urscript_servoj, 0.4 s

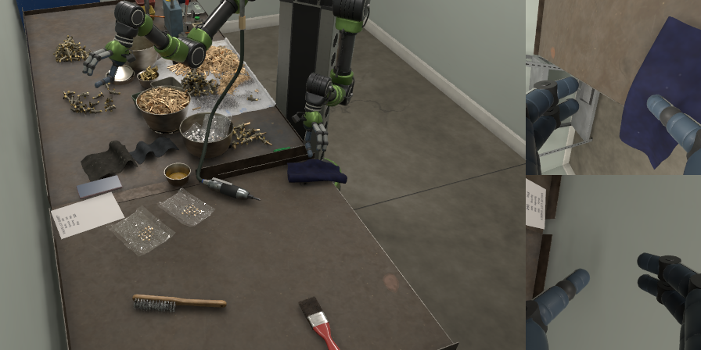R joints 14 57 82 0 -112 0, 826 -408 401, 89 -22 -39, 38 -9 92, 45, tips 0 -32 145, 12 31 146, -12 31 146. L joints -1 -4 133 3 -111 45, 516 263 111, 69 40 -61, -35 -56 -76, 66, tips 0 42 145, 12 -41 147, -12 -41 147. Torso joints 510. Camera 2031 684 1286, -71 -29 -64, -40 92 2
servoj([0.2463, 1.0013, 1.4283, -0.0021, -1.9577, -0.0033]) # right
rq_move(163) # right
set_thumb([0.000, -0.032, 0.145]) # right
set_index([0.012, 0.031, 0.146]) # right
set_middle([-0.012, 0.031, 0.146]) # right
servoj([-0.0234, -0.0643, 2.3147, 0.0482, -1.9360, 0.7903]) # left
rq_move(123) # left
set_thumb([0.000, 0.042, 0.145]) # left
set_index([0.012, -0.041, 0.147]) # left
set_middle([-0.012, -0.041, 0.147]) # left
set_torso([0.510])

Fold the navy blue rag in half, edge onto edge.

set_index([0.012, 0.031, 0.147]) # right
set_middle([-0.012, 0.031, 0.147]) # right
servoj([0.0377, -0.0203, 2.2909, 0.2427, -1.9327, 1.0638]) # left
rq_move(122) # left
